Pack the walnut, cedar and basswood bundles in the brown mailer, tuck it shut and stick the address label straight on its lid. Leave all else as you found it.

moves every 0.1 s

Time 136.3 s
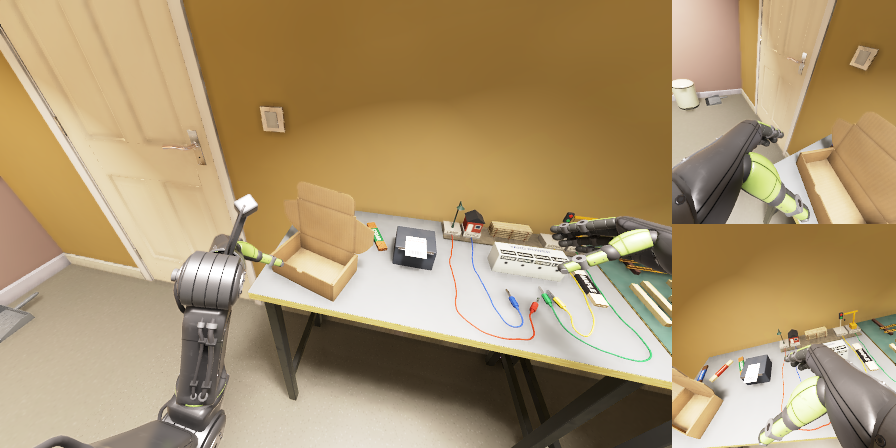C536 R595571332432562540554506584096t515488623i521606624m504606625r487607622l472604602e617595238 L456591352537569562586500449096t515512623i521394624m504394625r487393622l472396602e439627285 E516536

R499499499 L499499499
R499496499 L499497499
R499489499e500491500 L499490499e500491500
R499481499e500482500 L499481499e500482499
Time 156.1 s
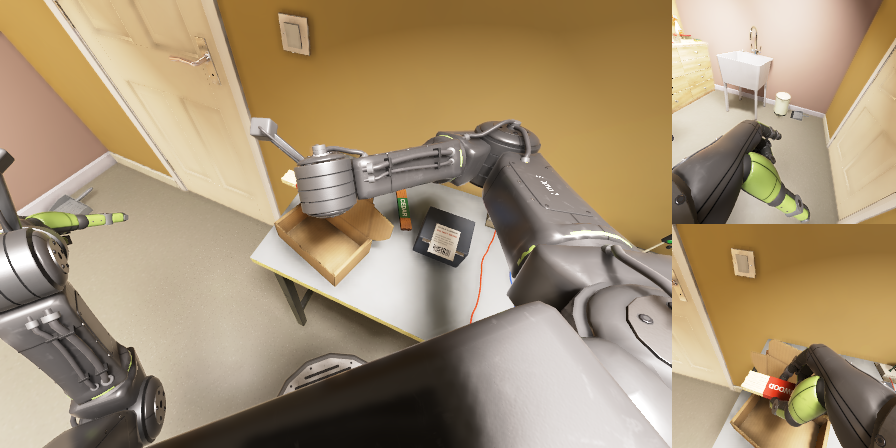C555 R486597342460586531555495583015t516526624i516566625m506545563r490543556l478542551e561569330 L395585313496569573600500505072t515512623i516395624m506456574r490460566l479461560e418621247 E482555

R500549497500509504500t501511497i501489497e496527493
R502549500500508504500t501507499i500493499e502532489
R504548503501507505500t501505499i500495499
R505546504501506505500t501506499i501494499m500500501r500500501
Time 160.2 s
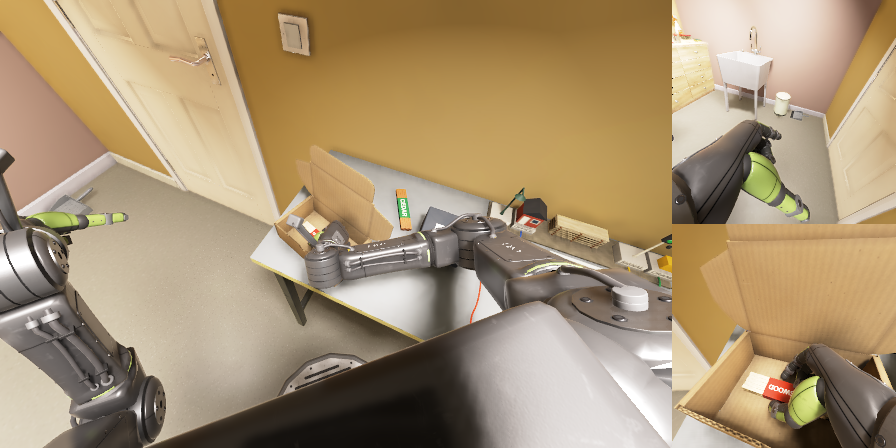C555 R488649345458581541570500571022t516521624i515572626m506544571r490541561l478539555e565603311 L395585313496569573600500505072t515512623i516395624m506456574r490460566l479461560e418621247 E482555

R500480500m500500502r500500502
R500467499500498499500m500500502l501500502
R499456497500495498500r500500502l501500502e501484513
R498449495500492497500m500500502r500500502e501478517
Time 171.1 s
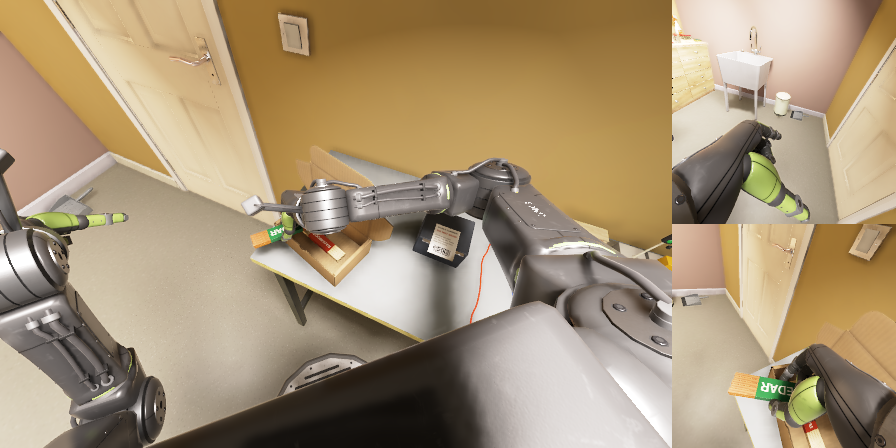C555 R470621334466594494484500599017t516523624i515566625m506544564r490542558l479541552e565582324 L395585313496569573600500505072t515512623i516395624m506456574r490460566l479461560e418621247 E482555

hold
Ri501493498r500500501
hold
hold
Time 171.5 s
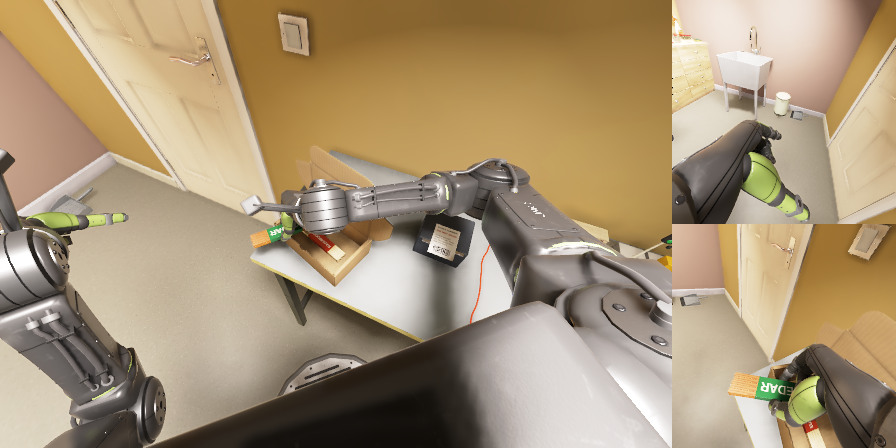C555 R470621334466594495485500599017t516523625i515566625m506544564r490542558l479541552e565582324 L395585313496569573600500505072t515512623i516395624m506456574r490460566l479461560e418621247 E482555

R502499499
hold
hold
hold
B500501498
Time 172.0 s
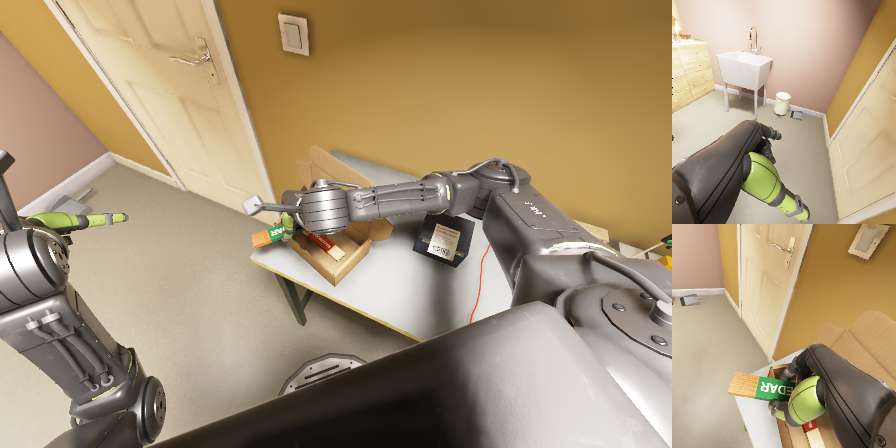C555 R470621334466594495485500599017t516523625i515566625m506544564r490542558l479541552e566582324 L395585313496569573600500505072t515512623i516395624m506456574r490460566l479461560e418621247 E482555

B500505492
B500510483
B500515474
B501521466
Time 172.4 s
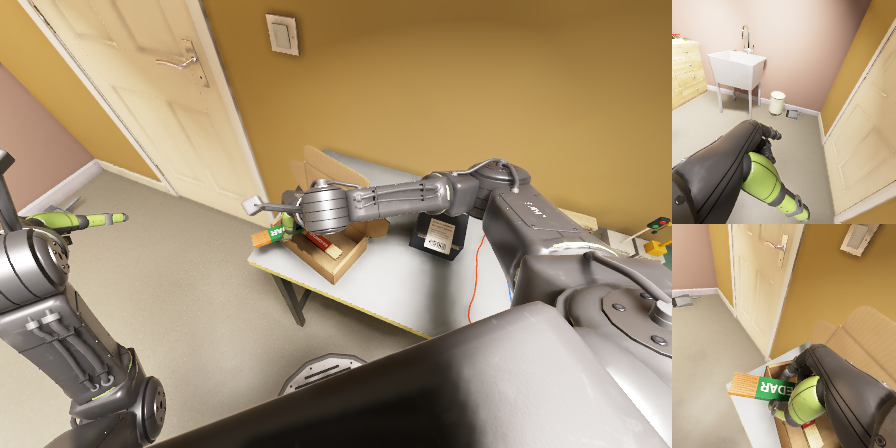C555 R470621334466594494485500599017t516523625i515566625m506544564r490542558l479541552e565582325 L394585313496569573600500505072t515512623i516395624m506456574r490460566l479461560e418621246 E482555

B501526459
B501530451
B502533444
B502537438
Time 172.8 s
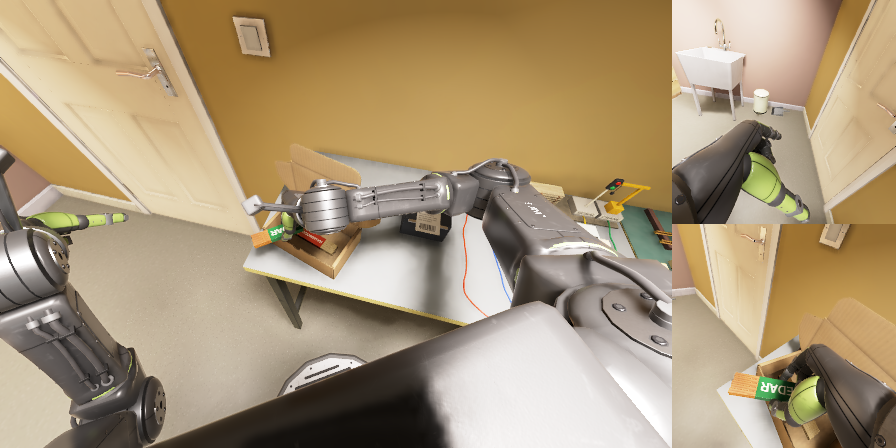C555 R470621334466594495485500599017t516523625i515566625m506544564r490542558l479541552e565582326 L395585313496569573600500505072t515512623i516395624m506456574r490460566l479461560e419621246 E482555

B502540433
B503543428
B504545424
B504547422
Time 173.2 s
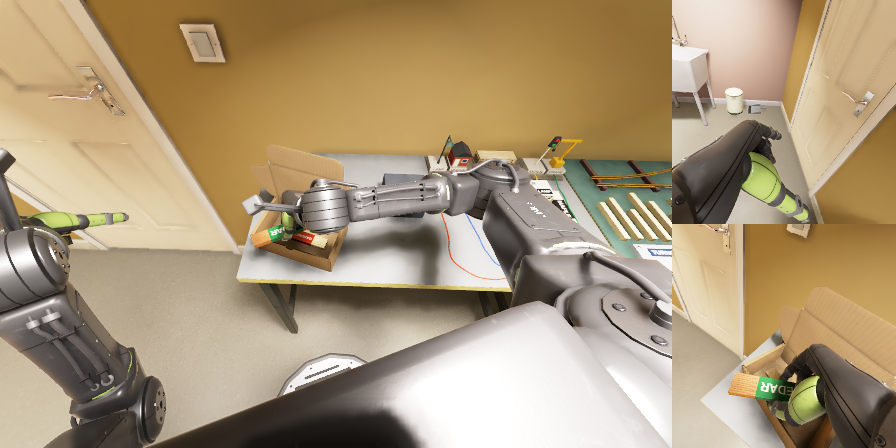C555 R470621334466594495485500599017t516523625i515566625m506544564r490542558l479541552e565582327 L395585313496569573600500505072t515512623i516395624m506456574r490460566l479461560e420621246 E482555

B504548420
B504549419
B503549419
B503548420
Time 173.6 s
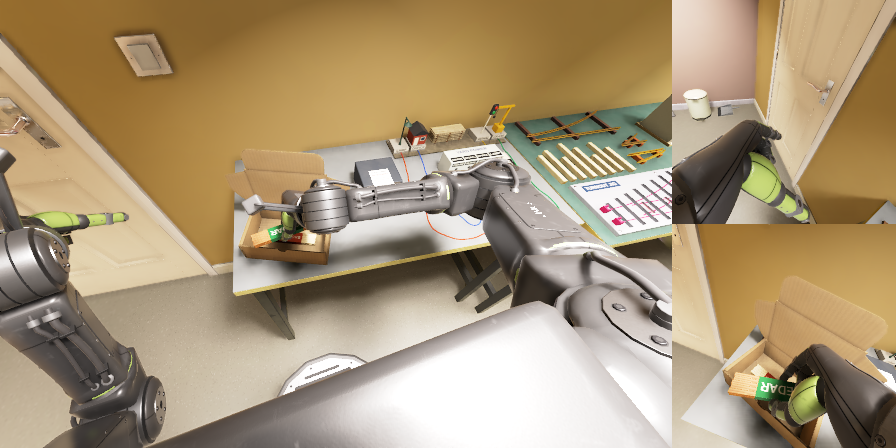C555 R470621334466594495485500599017t516523625i515566625m506544564r490542558l479541552e565582327 L395585313496569573600500505072t515512623i516395624m506456574r490460566l479461560e420621246 E482555

R501499499 B504546422
B504545425
B503543429
B502540433
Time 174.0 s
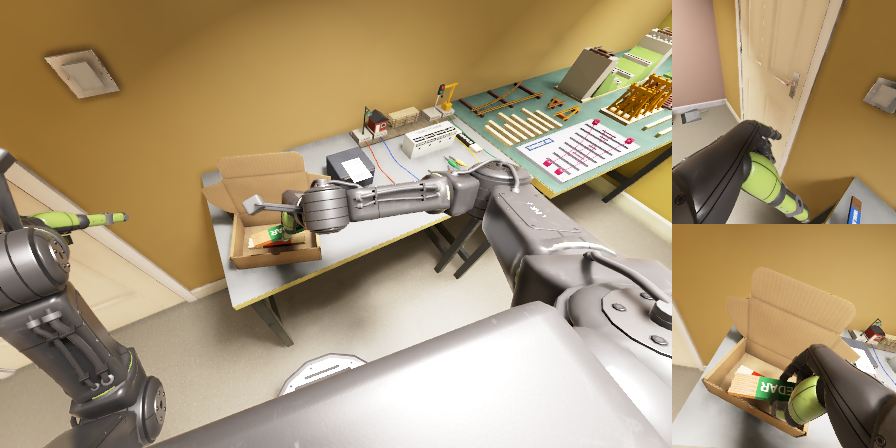C555 R470621334466594495485500599017t516523625i515566625m506544564r490542558l479541552e566582326 L395585313496569573600500505072t515512623i516395624m506456574r490460566l479461560e420621246 E482555

B502536439
B502533445
B501529452
B501524459
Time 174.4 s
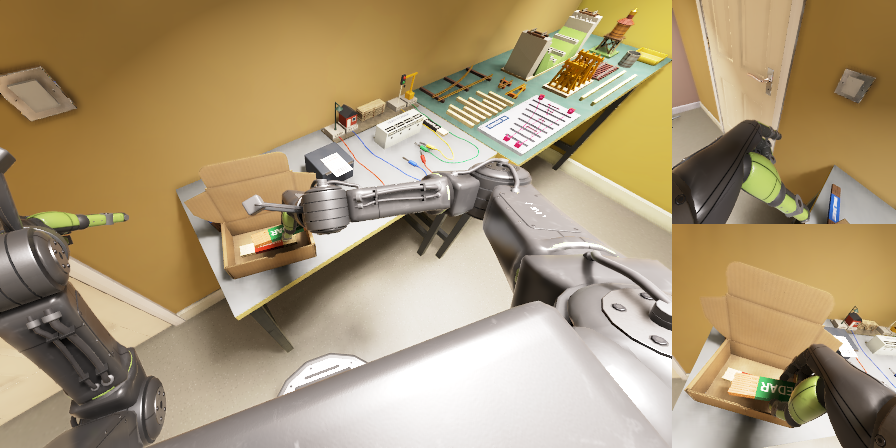C555 R471621334466594495485500599017t516523625i515566625m506544564r490542558l479541552e566582326 L395585313496569573600500505072t515512623i516395624m506456574r490460566l479461560e419621246 E482555

B501519467
B501515476
B500509484
B500504493
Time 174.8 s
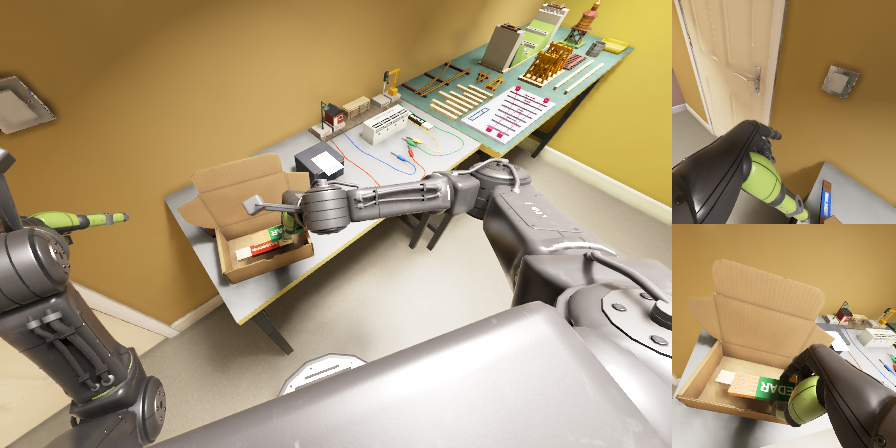C555 R471621334466594495485500599017t516523625i515566625m506544564r490542558l479541552e567582324 L395585313497569573600500505072t515512623i516395624m506456574r490460566l479461560e419621247 E482555

hold
hold
hold
hold
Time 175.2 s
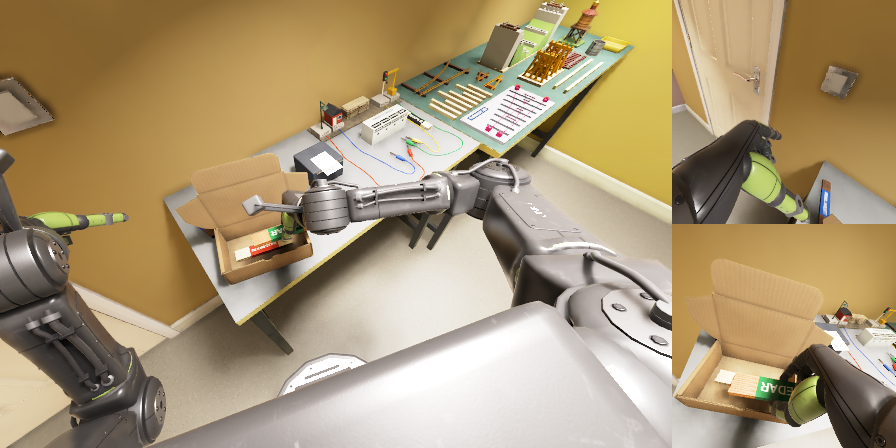C555 R470621334466594495485500599017t516523625i515566625m506544564r490542558l479541552e566582324 L395585313496569573600500505072t515512623i516395624m506456574r490460566l479461560e418621247 E482555

hold
E505500
E526497
E555493
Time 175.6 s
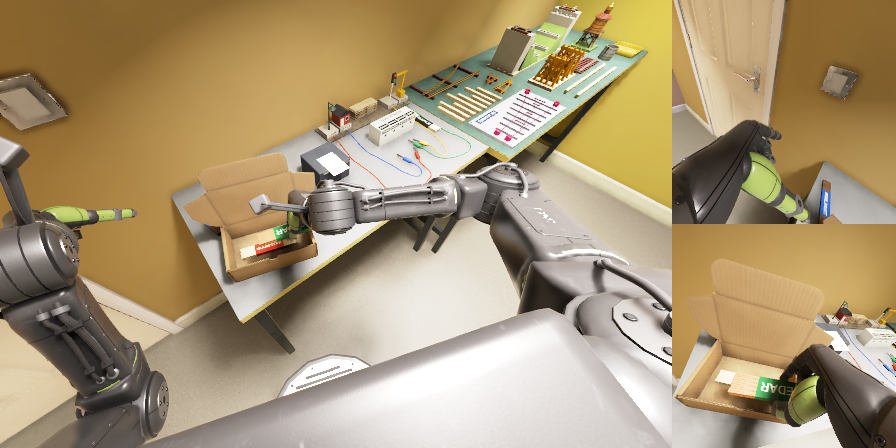C555 R476621335466594496490500600017t516523625i515566625m506544564r490542558l479541552e571582320 L399585319500569573600500499072t515512623i516395624m506456574r490460566l479461560e419621251 E485555

E578490
E582490
E562492
hold
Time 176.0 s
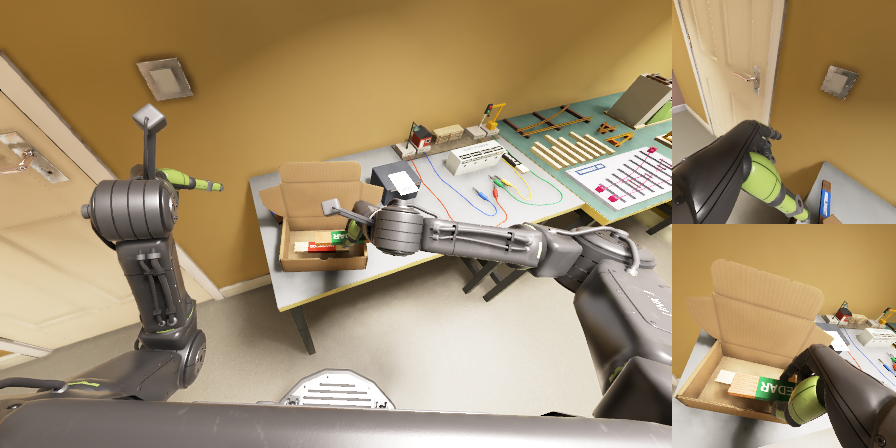C553 R509621336467594507521500598017t516523625i515566625m506544564r490542558l479541552e594583292 L431586344523569569595500468072t515512623i516395624m506456574r490460566l479461560e428622274 E503552

hold
hold
hold
Rt501507498i500494499m500500501
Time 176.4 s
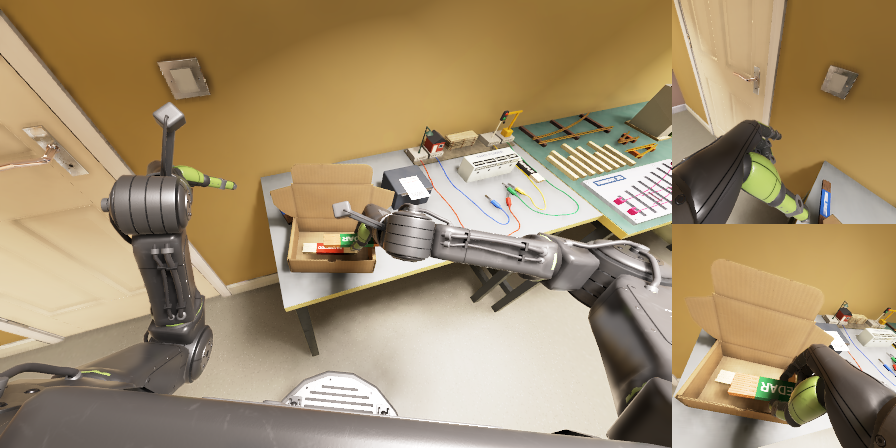C552 R512622335467594508524500597017t516523625i515566625m506544564r490542558l479541552e596583289 L434586346525569568594500466072t515512623i516395624m506456574r490460566l479461560e430622276 E505552

hold
hold
R497501501
R493504504
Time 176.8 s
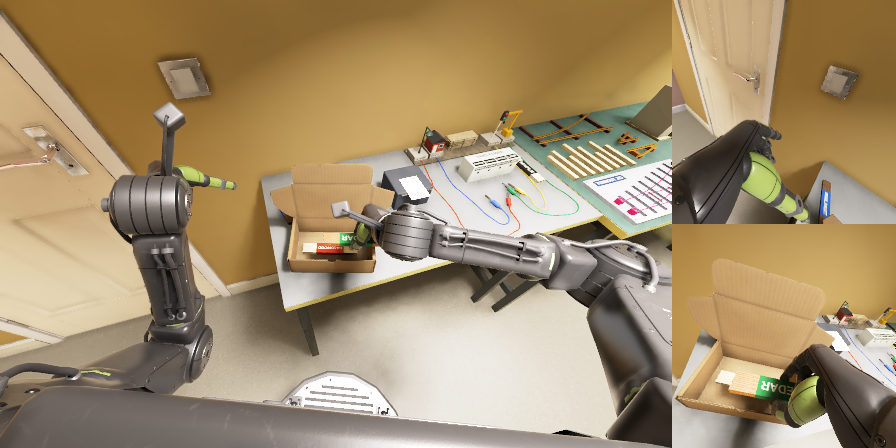C552 R511622336467594508524500597016t517524624i515567626m506544565r490542558l479541552e595583289 L434586346525569568594500466072t515512623i516395624m506456574r490460566l479461560e429622276 E505552

R486508509
R480513515
R475515518
R474515518501501500500t499506499i501492498
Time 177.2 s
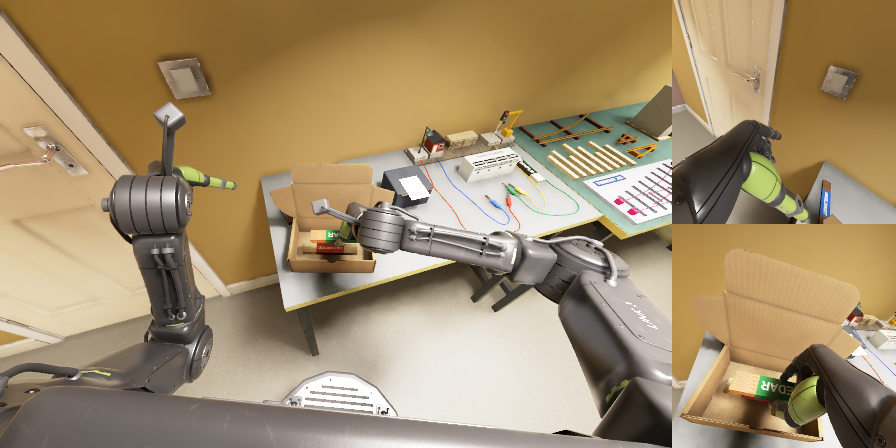C552 R502628343467594508524500597016t517524624i515567626m506544565r490542558l479541552e587587293 L434586346525569568594500466072t515512623i516395624m506456574r490460566l479461560e430622276 E505552

R479513514t499508499i501490498m500500499r500500499e477505509
R485509510t499509498i502489497l500501499
R492504506t500511498i502488497m500501498r500501498
Rt500507499i501493499
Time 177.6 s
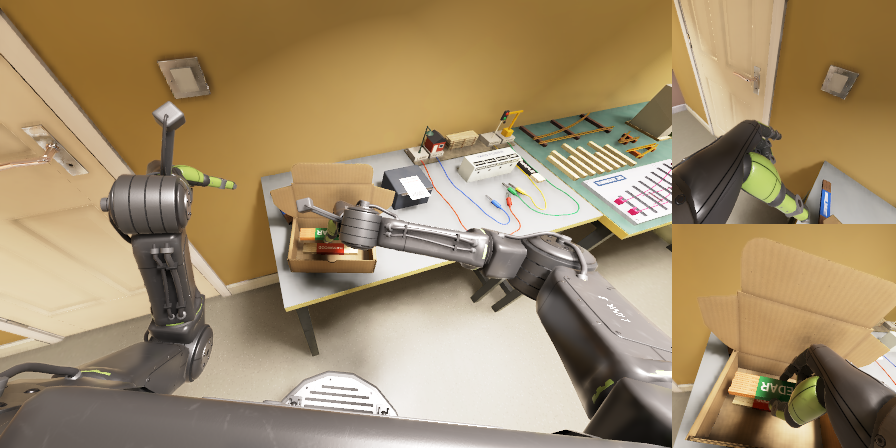C552 R496632347467594509525500597016t516524624i515566625m506545564r490543557l478542551e579588296 L434585346525569568594500466072t515512623i516395624m506456574r490460566l479461560e430622276 E505552

Rt500506499i501494499m500501500
Rm500500501r500499501l500499501
hold
R500504499500501500500m500499501
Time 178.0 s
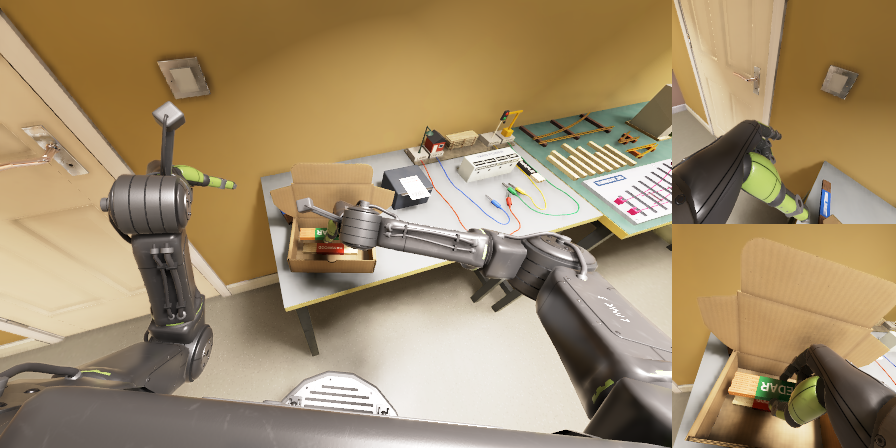C552 R496632348467594509525500597017t516524624i515566626m506545564r490542557l478541552e579588296 L434585346525569568594500466072t515512623i516395624m506456574r490460566l479461560e430622276 E505552

R500511500
R500517501500502500500
R501521501
R500521500
